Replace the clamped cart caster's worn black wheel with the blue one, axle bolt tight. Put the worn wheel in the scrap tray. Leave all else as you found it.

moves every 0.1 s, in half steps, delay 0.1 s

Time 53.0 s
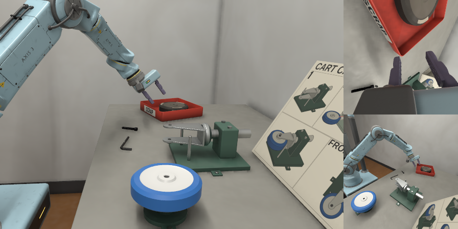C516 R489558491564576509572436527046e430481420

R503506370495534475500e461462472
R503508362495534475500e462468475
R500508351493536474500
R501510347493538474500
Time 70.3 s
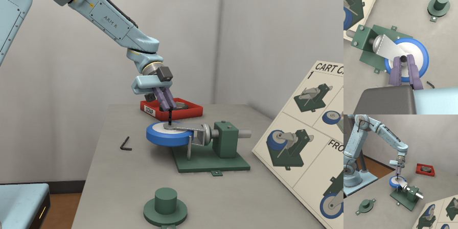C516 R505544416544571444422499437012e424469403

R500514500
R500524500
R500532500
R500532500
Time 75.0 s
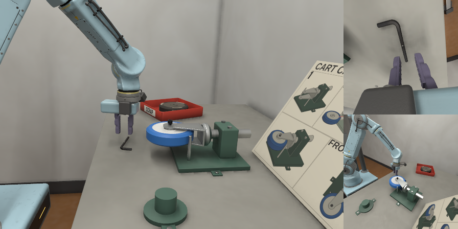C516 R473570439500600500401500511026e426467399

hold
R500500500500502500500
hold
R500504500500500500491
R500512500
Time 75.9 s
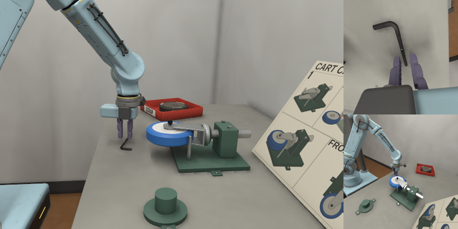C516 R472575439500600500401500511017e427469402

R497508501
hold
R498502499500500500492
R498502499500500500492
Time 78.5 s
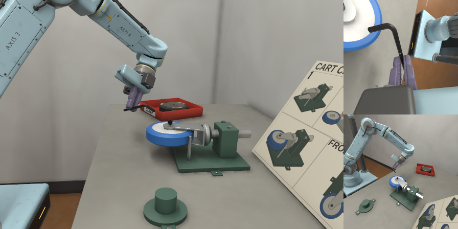C516 R479545423481566428443433453006e436476409

R527460463452444540500
R530462462448442542500
R530466465450444543500
R528472468453448541500
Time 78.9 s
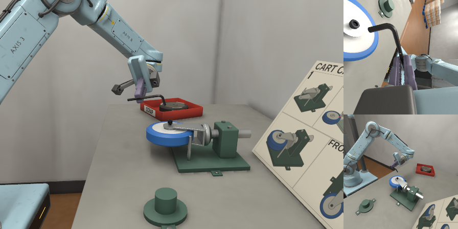C516 R484538416498537407481409464006e435479414

R529482471455450539500
R527490477458454537500
R524500482465460534500
R518508488470466531500
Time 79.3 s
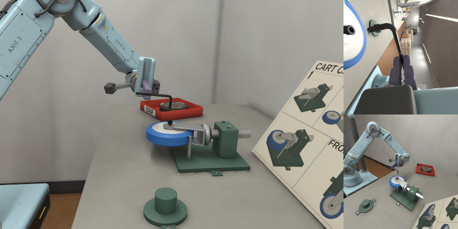C516 R490535411525510404516401494006e430479417

R513512492476474525500
R508514496484484516500
R504510498493492507500
R502504501498496503500
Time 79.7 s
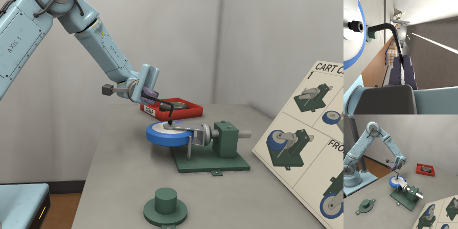C516 R492537409540500408531406513006e429479417

hold
hold
hold
R500502500498500499500
R502502501497498501500
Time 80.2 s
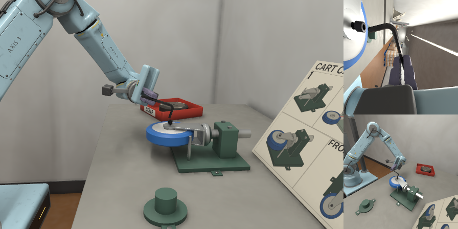C516 R492537409541500409532406514006e429480418

R502504501
R500506500
R500508500
R501508498
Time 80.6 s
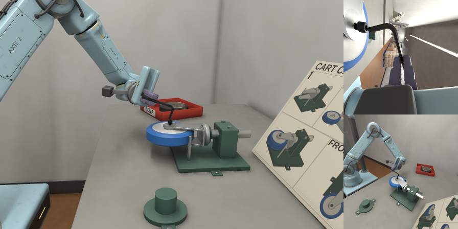C516 R493538409541499409532406515006e430480418

R504506501
R505506503501500498500
R500510500505500489500
R494516498510500478500
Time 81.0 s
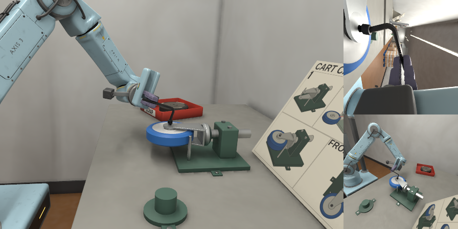C516 R493539409541499409531406515006e430481419

R492520497513500473500
R492520497513498473500
R495520497513498473500
R495520497511500476500
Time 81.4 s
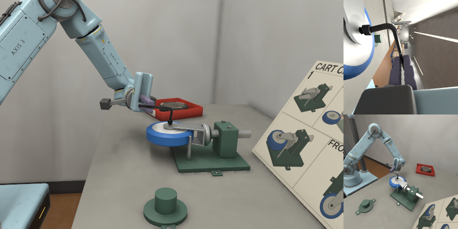C516 R491542408541499409512401507006e431482419

R497514498507500486500
hold
hold
hold
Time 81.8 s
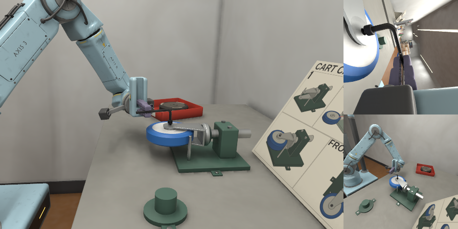C516 R490545408541499409500400501006e432482420

R500502500500500500516
hold
hold
R500500500501500503500
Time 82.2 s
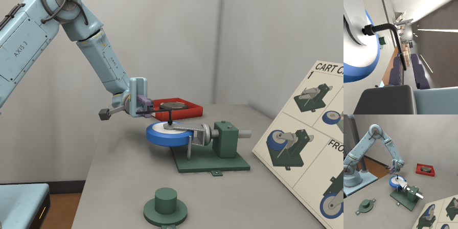C516 R490545408541498409500400501022e432483420

R499502502
R499506502
R496510509
R490508522503502499500
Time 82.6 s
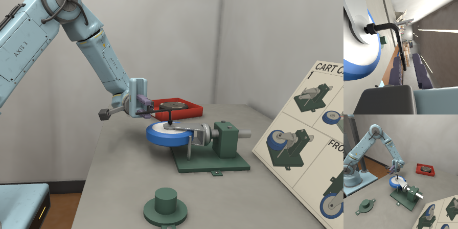C516 R490546408541499409501400501022e432483420

R485500526515510503500
R487492520534520506500
R493484507552530508500
R496480499567538511500
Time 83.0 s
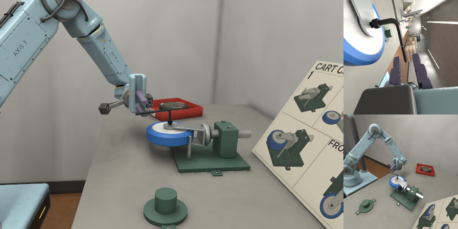C516 R487545413528522407503403478022e433479415

R499478494577542510500
R503480492582542507500
R508482491584540501500
R511484491582538497500
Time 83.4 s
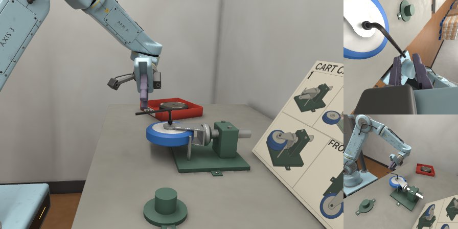C516 R487541412503568426495427432022e436471400

R513488487575534495500
R516494487567528494500
R517498485557524490500
R517502485545518489500
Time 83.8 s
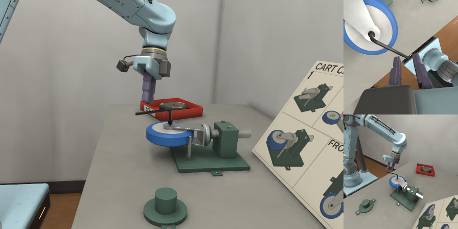C516 R491539409495597476471475407022e431462378

R517506485537512491500
R516512487528508494500
R512512489518506495500
R507508493511504498500
